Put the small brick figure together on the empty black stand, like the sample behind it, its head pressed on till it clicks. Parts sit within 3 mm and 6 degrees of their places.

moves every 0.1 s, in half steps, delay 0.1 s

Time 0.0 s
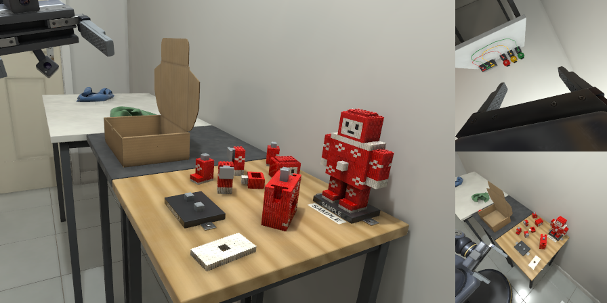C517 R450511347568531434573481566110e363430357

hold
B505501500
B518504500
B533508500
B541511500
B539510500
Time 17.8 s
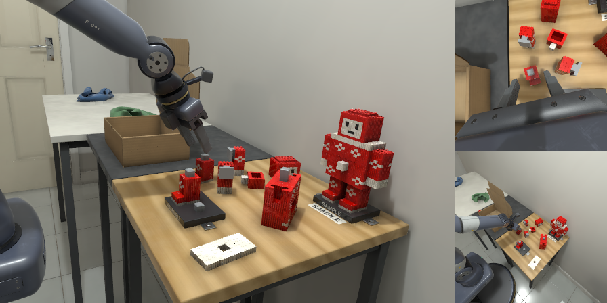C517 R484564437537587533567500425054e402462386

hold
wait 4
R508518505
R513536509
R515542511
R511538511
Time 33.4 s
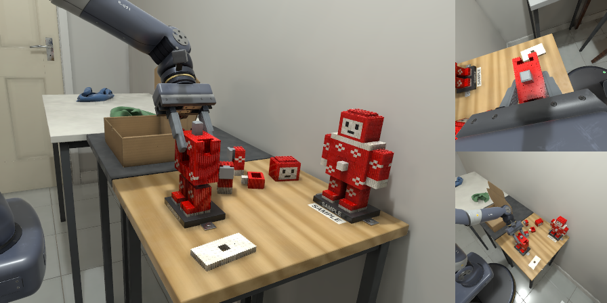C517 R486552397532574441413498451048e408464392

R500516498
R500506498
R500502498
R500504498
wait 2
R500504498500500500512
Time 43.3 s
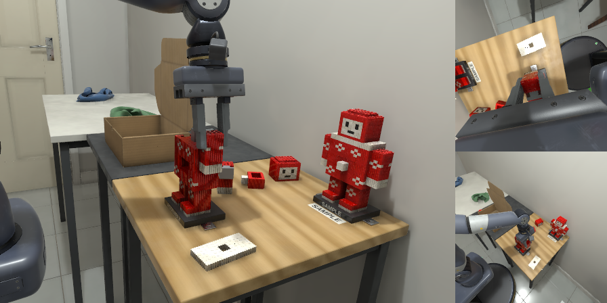C517 R493548385509598482413499451031e409463382

R500524500
R500530500
R500526500
R500514500
hold
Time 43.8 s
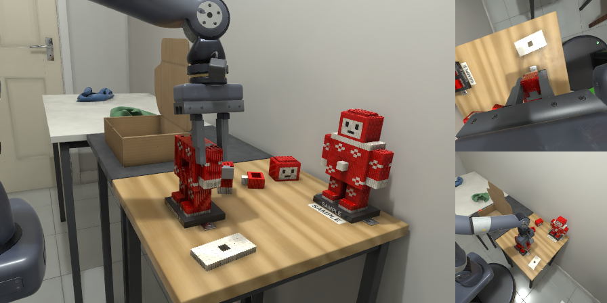C517 R493555385509598482413499451031e411464383

R500502500
hold
hold
R500504500500500500513
hold
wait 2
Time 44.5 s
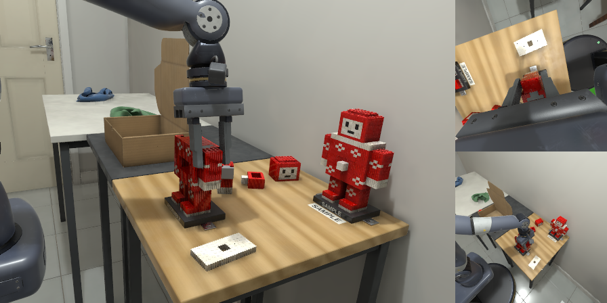C517 R493556385509598482413499451044e412464383

hold
hold
R498470502
R499442510
R514438529504508502500
R535454550508518505500
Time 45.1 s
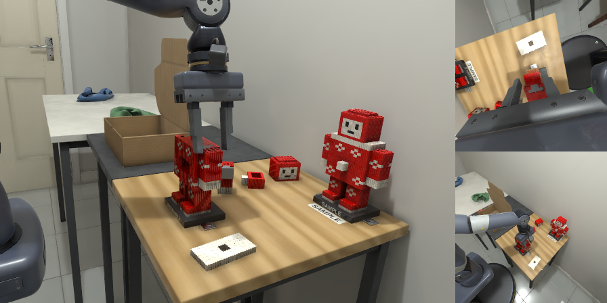C517 R494548387509598482413499452044e409464382

R545476571512526505500
R544494587514530503510
R532514596516532503500
R514530595516532503500
R494552584514528501500
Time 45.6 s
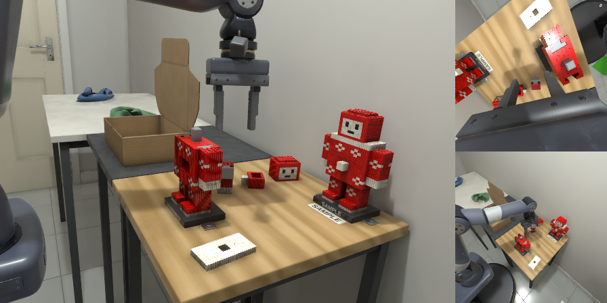C517 R503544406502600491404499473054e422468389

R483568567510520501500
R481566551508514501500
R485550537506510500500
R491526519504506500500
R495510508
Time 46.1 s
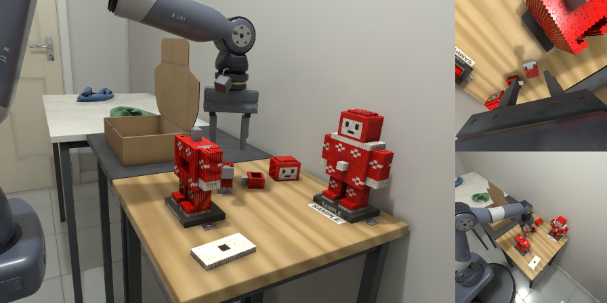C517 R500560424500600499400500492054e427471394

R498502500
hold
R498500498
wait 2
R500498500
R500502500
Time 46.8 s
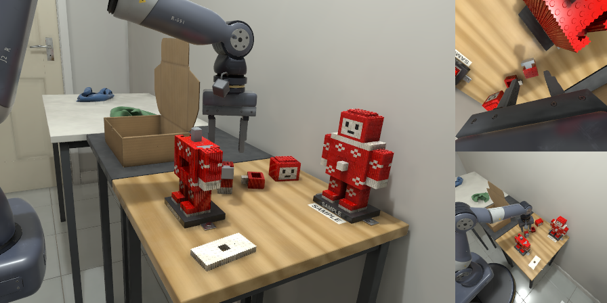C517 R500561425500600500400500492054e427471395

R498518500
R498536498
R498544498
R498544498502500500500
R500538500
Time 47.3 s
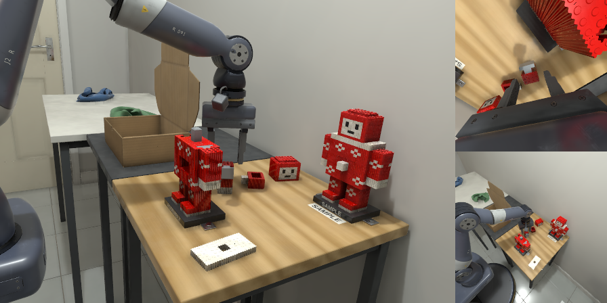C517 R500569425500600500400500492054e429473396

R500534500
R500520500
hold
hold
R498498498500500498460
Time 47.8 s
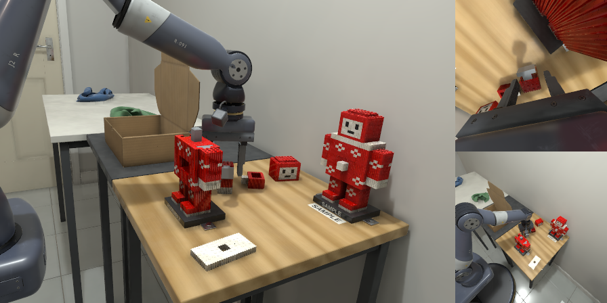C517 R500575425500600500400500492054e432474396

R498498498500500498460
R500498500500500500460
R500498500500500500460
hold
hold
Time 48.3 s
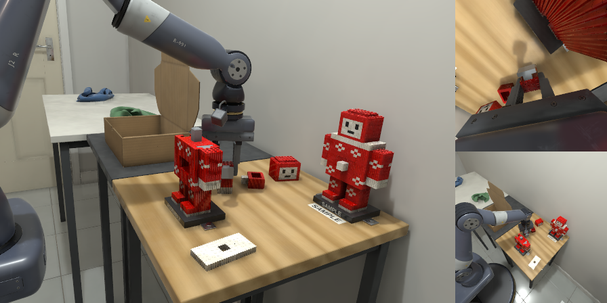C517 R500575425500600500400500492031e431474396

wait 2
R496474498500498500500
R492446497500494500500
R476426492500482500500
R461422487500468500500
R451418485500460500500
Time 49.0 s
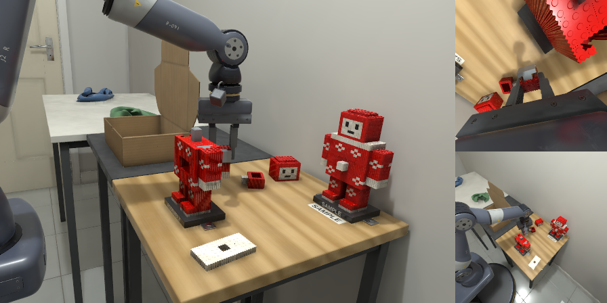C517 R497563424501600501402501482031e426471394

R449422486498458502500
R457436489498464502500
R469454490500474502500
R482474493500484500500
R492488497
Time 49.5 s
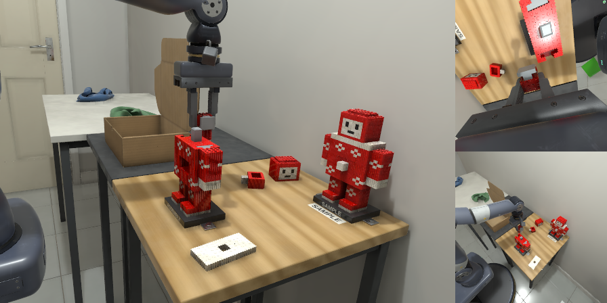C517 R486547421500600500411500454031e411465389

R498496500500498500500
hold
hold
R489500489
R479500479500500502500
R476500474
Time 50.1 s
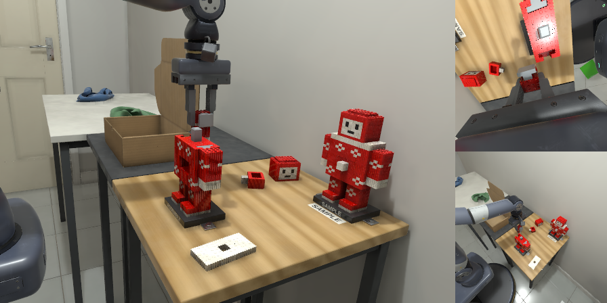C517 R485546420500600500413500451031e409464388

R478500476
R478500476
R477502478498500502500
R483506483
R493512489
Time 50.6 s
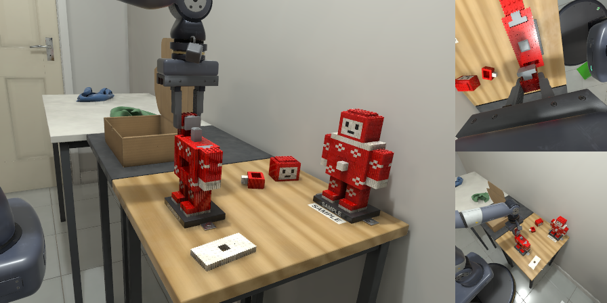C517 R479546414499600500413499451031e404462385

R496514496
R498514500
R500516500
R500516498
R500510498
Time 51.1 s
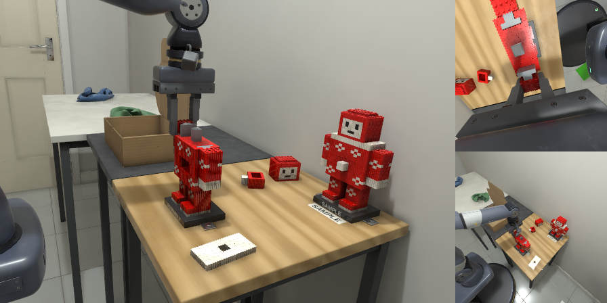C517 R477550413498600499413498451031e404462385

hold
hold
hold
R500512500
R500524500
R500520500
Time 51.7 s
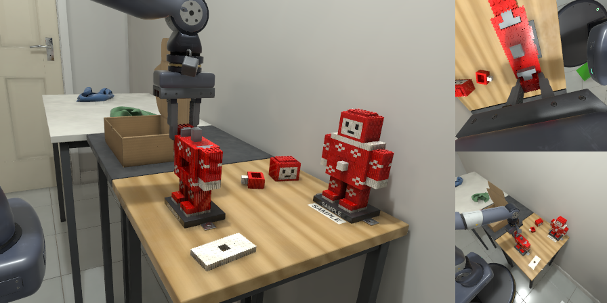C517 R477553412498600499413498451031e404463385

R500510498
hold
R500502500
hold
hold
R500502500502500500513
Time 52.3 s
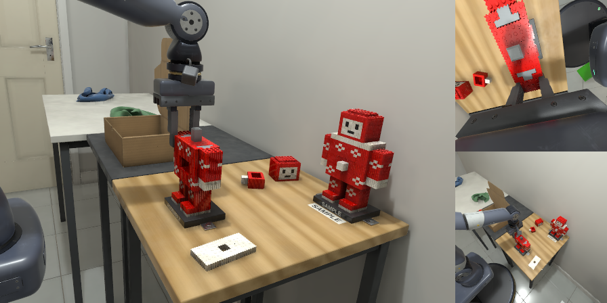C517 R477556413499600499413498451031e406463385

hold
R498500498
hold
hold
hold
R500468500
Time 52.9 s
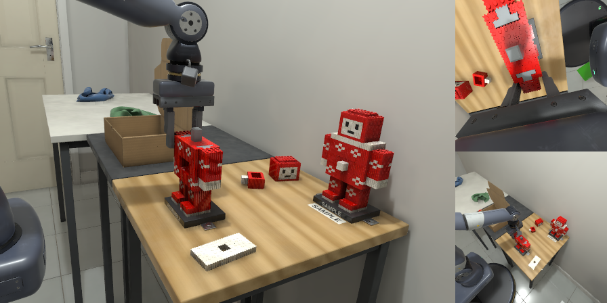C517 R477556412499600500413499451044e405463385

R504438502498498498500
R517438511490482493500
R533456522481464489500
R544478533477452482500
R548496537478448476494
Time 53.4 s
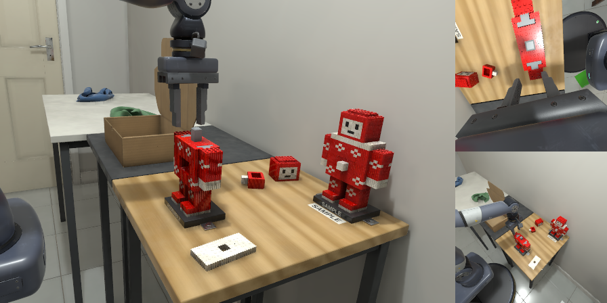C517 R480545414502600495418499443044e404463386

R550518537480448475500
R552534538482448473500
R551556540484448471500
R549574541488448469500
R547584541492450469500
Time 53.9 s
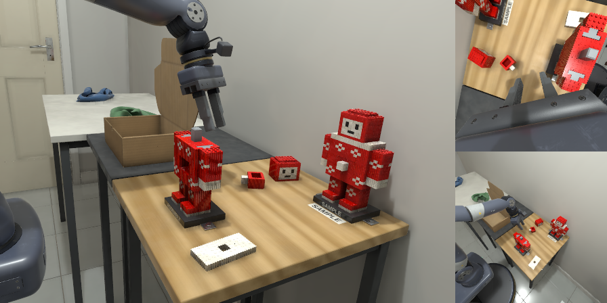C517 R495551426534593484459499409038e409465393

R545588539494452472500
R536576535498460476500
R524558526501472482500
R513534513501484490500
R506514504500492496500
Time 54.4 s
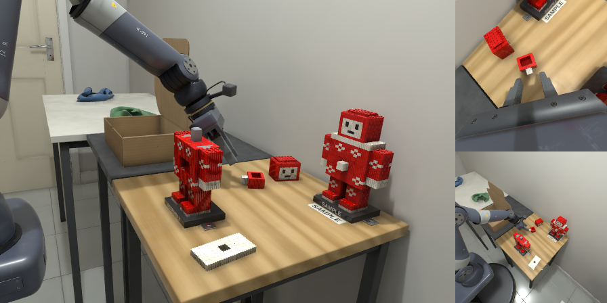C517 R506571436558582498497500400038e418469400

R500502500502498498500
R500500498
R500500498
R500500498500500500500
hold
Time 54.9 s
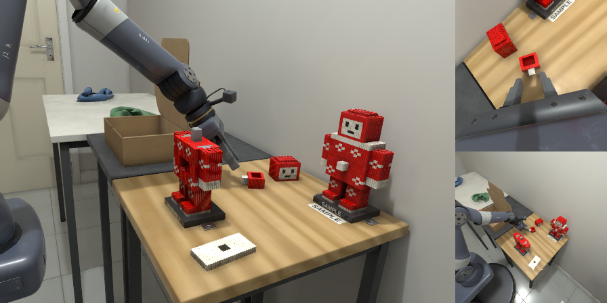C517 R506573436560580500500500400038e419470401

hold
R506512496500498500500
R514526495
R516532497500498502500
R516530497
R514528497
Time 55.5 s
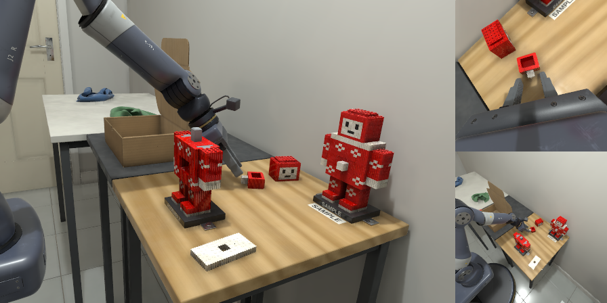C517 R509578436559581501501500400038e423472402

R512524499
R506512500
hold
hold
R500500498500500500462
R500500498
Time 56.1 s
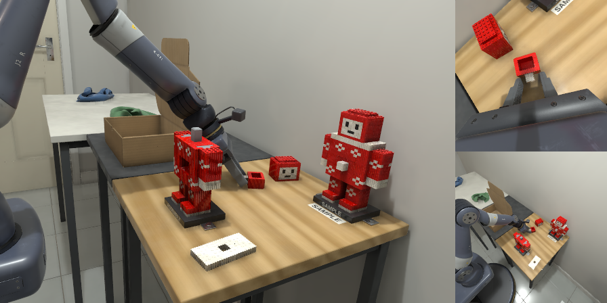C517 R511583436559581501502500400038e428474404

hold
R498498500
hold
hold
hold
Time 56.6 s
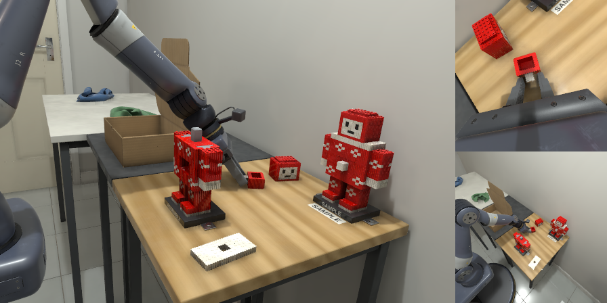C517 R511583436559581501502500400026e428474404

hold
hold
hold
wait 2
R494472500
R484448499500498502500
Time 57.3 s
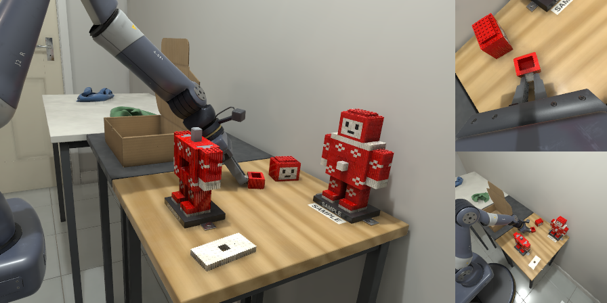C517 R511583436559581501502500400014e428474404

R454444501499494510500
R423450505499490516500
R407456506499488518500
R404462501499488520500
R404466491499486520500
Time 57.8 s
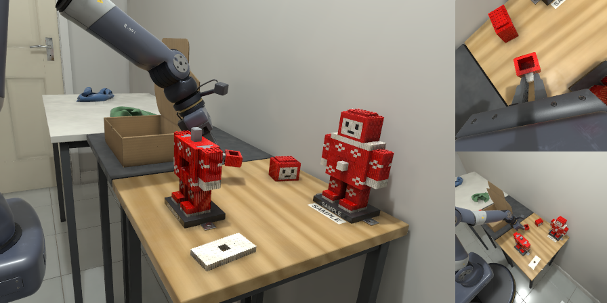C517 R497570437551586504508500400014e413466397

R403470481497484518500
R406476468497482514500
R413484454497480510500
R422492441500478506500
R427496431500478502500
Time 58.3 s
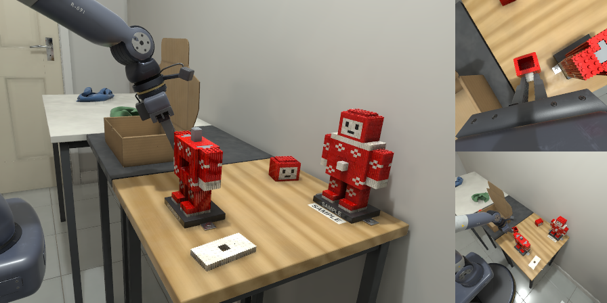C517 R470563429537592510526500403014e394461383

R435498423500480498500
R447500422500480496500
R469500422502484494500
R491500425503486490500
R507498432503490488500
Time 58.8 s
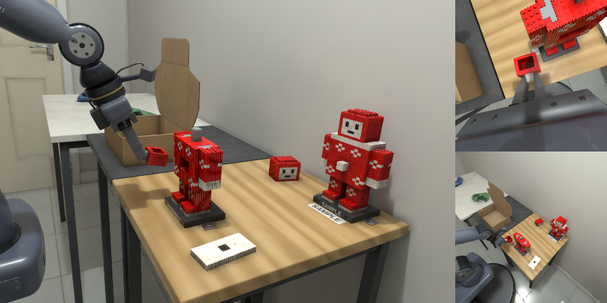C517 R457562411537591518541501409014e370463371

R516498439505492486500
R526498446505494486500
R530498448505494484500
R533498452505496486500
R533500458505498488500
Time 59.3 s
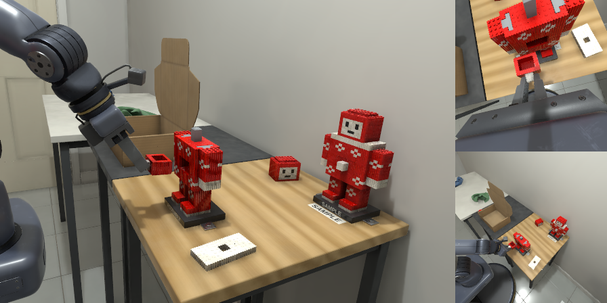C517 R462562394548584527548500412014e364464378

R522500473505498490500
R509498487
R502498496
hold
R502500500
hold
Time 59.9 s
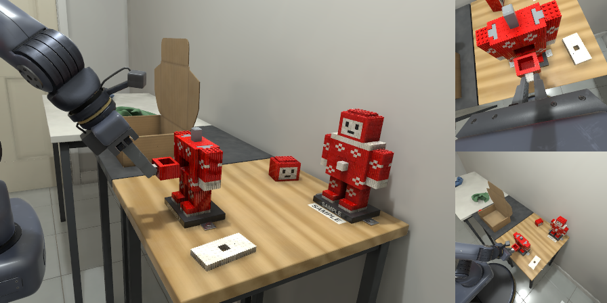C517 R466561389552580529549500413014e369463381

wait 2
R512500505
R523498510500500502500
R523500512
R517500509
R515500509
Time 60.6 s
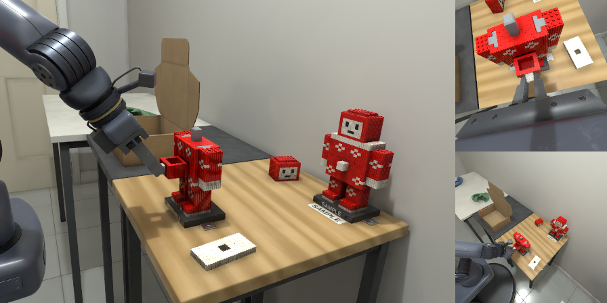C517 R470561390551581529549501413014e373462380

R521500511
R527502514
R529500516
R527498516
R527500514
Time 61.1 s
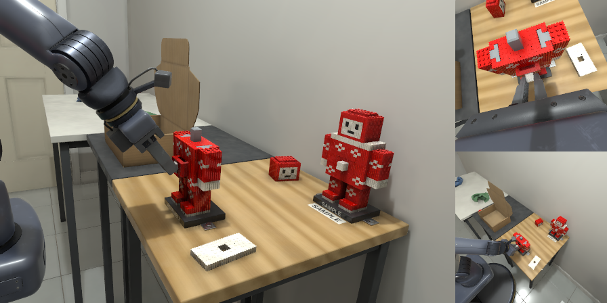C517 R475561394551581529549501413014e379461379

R517500509
R510500505
R510502505
hold
hold
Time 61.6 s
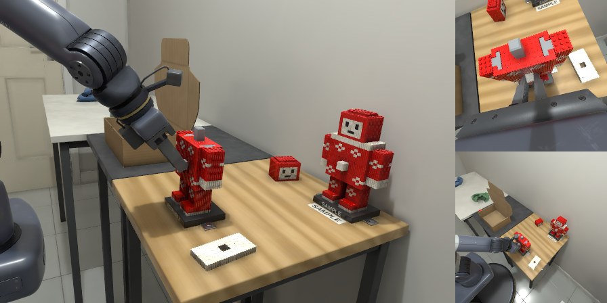C517 R479561396551581529549501413014e383461379

R504504502500500498514
hold
hold
hold
hold
hold
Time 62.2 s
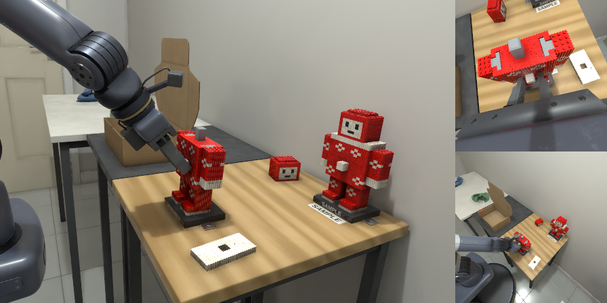C517 R479561396552581529549500413028e383461379

R481486487
R464474471
R461478447500498500500
R477498430500496500540
R513522431500494498540
